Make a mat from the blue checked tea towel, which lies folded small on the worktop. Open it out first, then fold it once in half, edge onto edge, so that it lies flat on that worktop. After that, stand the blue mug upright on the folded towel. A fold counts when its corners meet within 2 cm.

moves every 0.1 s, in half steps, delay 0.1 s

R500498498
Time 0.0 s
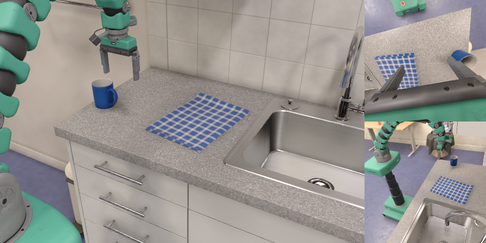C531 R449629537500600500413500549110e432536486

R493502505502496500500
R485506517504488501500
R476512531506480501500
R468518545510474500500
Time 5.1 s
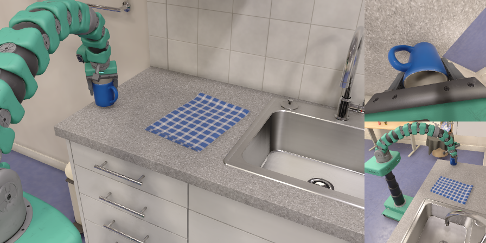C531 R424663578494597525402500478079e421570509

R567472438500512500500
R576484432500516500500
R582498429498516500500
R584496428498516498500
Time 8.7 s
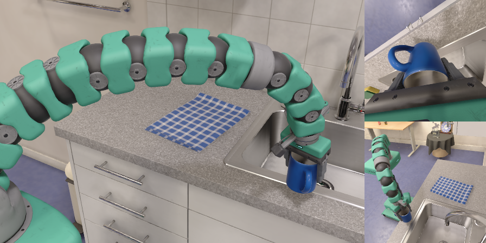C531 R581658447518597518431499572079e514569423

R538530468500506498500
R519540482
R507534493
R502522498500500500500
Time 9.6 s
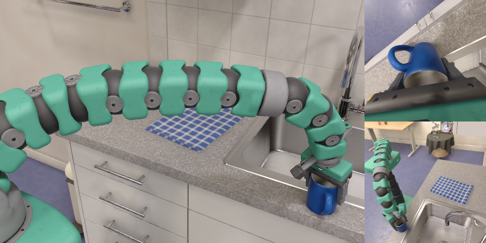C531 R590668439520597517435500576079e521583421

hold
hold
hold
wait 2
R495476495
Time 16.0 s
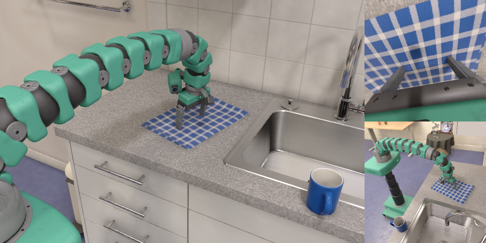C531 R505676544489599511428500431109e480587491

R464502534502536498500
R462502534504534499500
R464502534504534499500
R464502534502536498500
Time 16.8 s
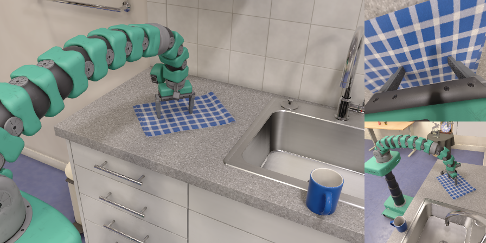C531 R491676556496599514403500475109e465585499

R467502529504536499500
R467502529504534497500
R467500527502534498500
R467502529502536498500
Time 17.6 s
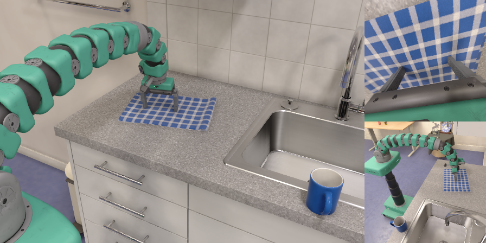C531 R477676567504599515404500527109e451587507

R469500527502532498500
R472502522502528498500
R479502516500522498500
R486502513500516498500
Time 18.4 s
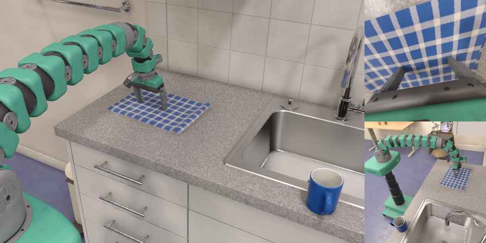C531 R469676574509599512416501555109e442592512

R494460501500500500490
R477442496498500500488
R455444489495500503464
R427472484491498506500
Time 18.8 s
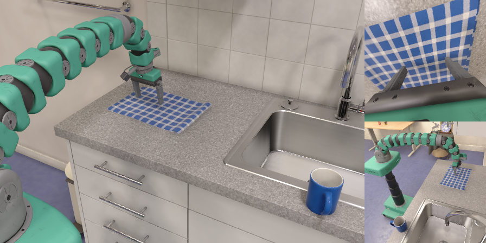C531 R466668573509599511416501555083e440586512

R413500481489496508480
R408516480489496508500
R417514482491498508492
R436510484491498508500
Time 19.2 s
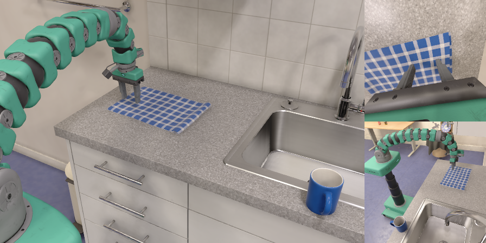C531 R448669569503600505415500553045e432580512

R459506488
R480502494
R491496498
hold
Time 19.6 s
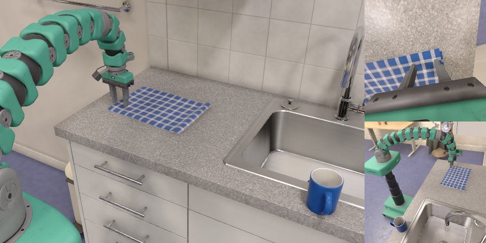C531 R441671567501600502415500552045e427579512

hold
R492512500
R484526499
R485528499
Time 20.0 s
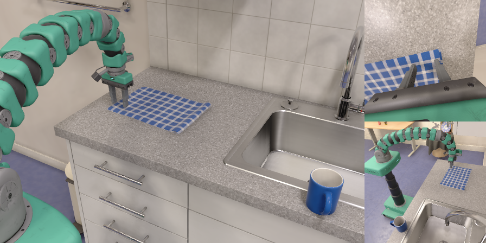C531 R440673567500600502415500552045e427579513

R495520497
R500510498
R500502498
hold
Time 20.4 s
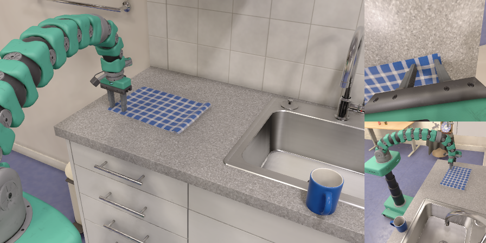C531 R438676567500600502415499552045e426582513

R500500498498500500500
hold
hold
R500500498502500502500
R498502498503500505500
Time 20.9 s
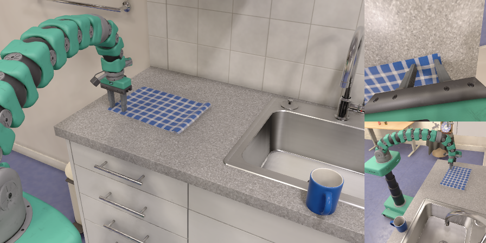C531 R438676567500600501415500552045e426583514

hold
hold
hold
R502500498500500500490
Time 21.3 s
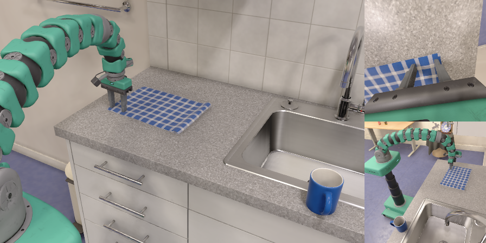C531 R438676567498600502415497552045e427582513

R505500495500500500490
R507500493500500500490
R509500492
R509500494500500500490
R509500494500500500490
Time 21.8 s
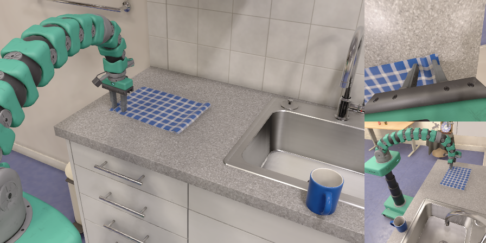C531 R439676566498600502415497552035e428582512

R507500493500500500490
R507500493500500500490
R505500495500500500492
R502500498500500500492
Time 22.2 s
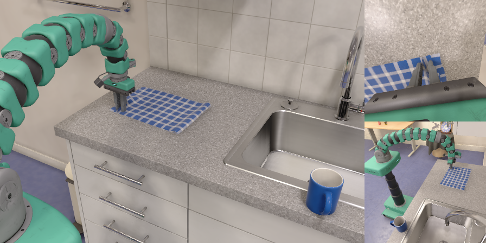C531 R441676565498600503415497552015e429581512

R500500498500500500495
hold
hold
R512484510504500499500
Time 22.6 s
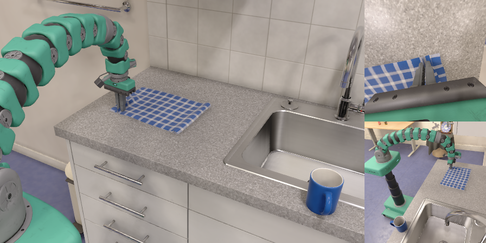C531 R441676565498600503414497552004e429581512

R525466524506500499500
R540444535510500498500
R551430543515500495500
R565422542521500494500
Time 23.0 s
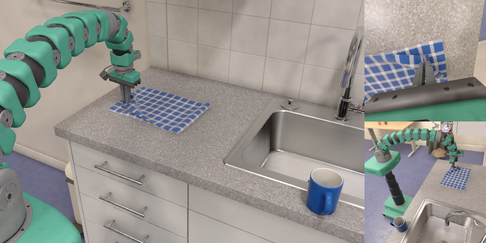C531 R448668571499600508414495551004e432580512

R575424538525502491500
R582424531529502490500
R588426521528500488500
R595430514528500486500
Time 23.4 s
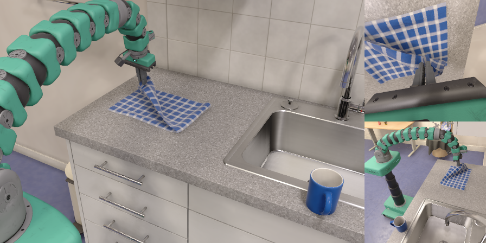C531 R464653579505596526414490551004e439573508

R596440503524502487500
R599446495522502487500
R602448488520500488500
R602454480516502487500
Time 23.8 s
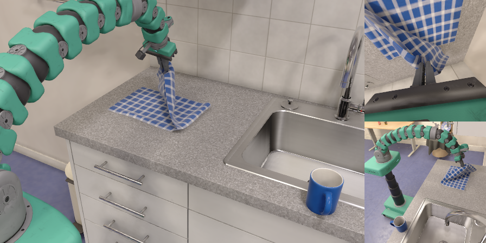C531 R485640580513590542414490550004e449565501

R602462471514502487500
R601468464510502488500
R602474457508502488500
R601480453506502489500
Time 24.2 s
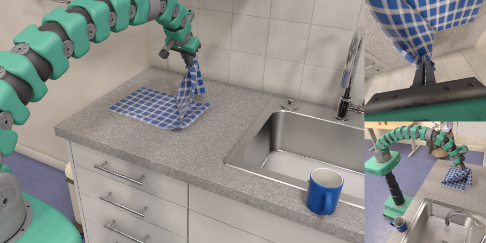C531 R508633574521584550414493550004e460562493

R597486446504502491500
R594494440502502491500
R589498435498502492500
R588506429497504495500
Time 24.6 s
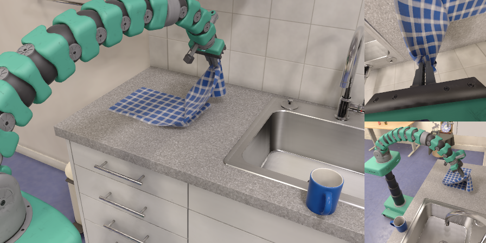C531 R529631563528581552414497551004e471562485

R583512424495504497500
R576518422493502497500e542520465
R571522418491502498500
R567528415490502502500
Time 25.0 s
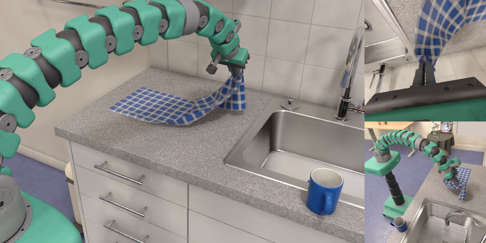C531 R547635547530582548415501552004e482565477

R562534412487500507500
R551542410485500509500
R543548410486500511500
R533554408484500513500
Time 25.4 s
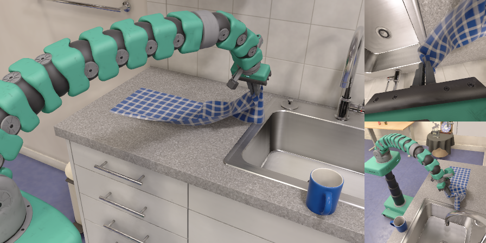C531 R559644529526588540415502552004e492571470

R527558409484500513500
R513562410485500515500
R505564413485498519500
R497560425485498519500
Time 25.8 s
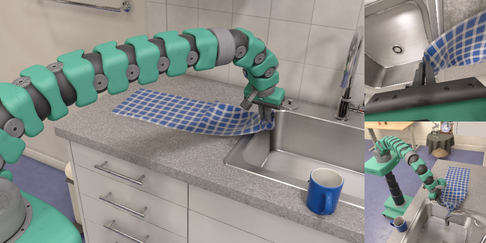C531 R564657510517594530414499552004e500579463

R492550440487498517500
R483548446487498519500
R484546450489498518500
R486538458491500516500
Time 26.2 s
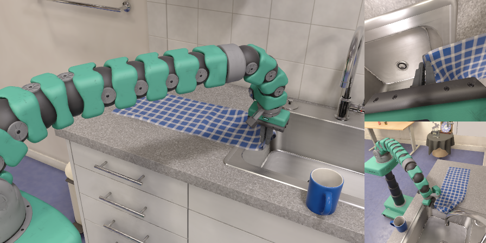C531 R562669496503598520414492551004e506589459

R488526470494500511500
R491516484
R497504495498500502500
hold
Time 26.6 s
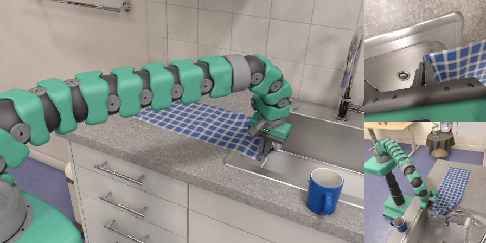C531 R561674491497599517415488551004e509594457

hold
hold
hold
hold
R500496498500500500536
